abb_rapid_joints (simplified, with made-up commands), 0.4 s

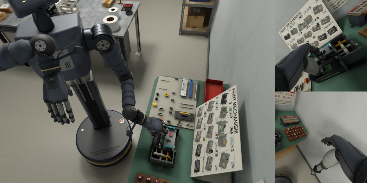R joints 121 8 -85 103 85 -96 95, 434 73 476, 0 0 -100, 100 0 0, 96, tips 15 -12 123, 21 106 124, 4 106 125, -13 107 122, -28 104 102. L joints -5 14 -1 113 -33 -84 66, 447 405 70, 14 22 -96, -41 -87 -26, 25, tips 14 -27 125, 23 -67 126, 6 -67 125, -10 -42 59, -22 -40 54. Torso joints 831. Base. Camera 861 269 1020, -61 7 -79, 22 97 -8
T_ROB_R: MoveAbsJ [120.6,8.0,-84.6,103.3,84.9,-95.8,94.8], v10, fine, tool0;
T_ROB_R: g_MoveTo 96.0;
T_ROB_R: Set_thumb [14.9,-12.1,123.1];
T_ROB_R: Set_index [21.1,105.7,124.2];
T_ROB_R: Set_middle [3.9,106.3,125.3];
T_ROB_R: Set_ring [-12.5,106.7,121.6];
T_ROB_R: Set_little [-28.2,104.4,102.2];
T_ROB_L: MoveAbsJ [-5.2,14.1,-0.8,112.6,-33.3,-84.4,66.4], v10, fine, tool0;
T_ROB_L: g_MoveTo 24.7;
T_ROB_L: Set_thumb [14.2,-27.2,124.7];
T_ROB_L: Set_index [23.3,-66.9,125.7];
T_ROB_L: Set_middle [5.9,-66.8,125.3];
T_ROB_L: Set_ring [-10.3,-42.2,58.9];
T_ROB_L: Set_little [-21.6,-40.0,53.5];
Set_torso [831.2];
Set_base [0.0,0.0,0.0];

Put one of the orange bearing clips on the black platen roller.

T_ROB_R: Set_thumb [14.9,-12.0,123.1];
T_ROB_L: MoveAbsJ [-4.5,15.0,-0.9,114.4,-32.5,-86.7,65.4], v40, fine, tool0;
T_ROB_L: g_MoveTo 24.6;
T_ROB_L: Set_thumb [15.2,-26.9,124.7];
T_ROB_L: Set_index [23.3,-66.8,125.2];
T_ROB_L: Set_ring [-10.2,-39.7,64.2];
T_ROB_L: Set_little [-20.8,-38.0,57.6];
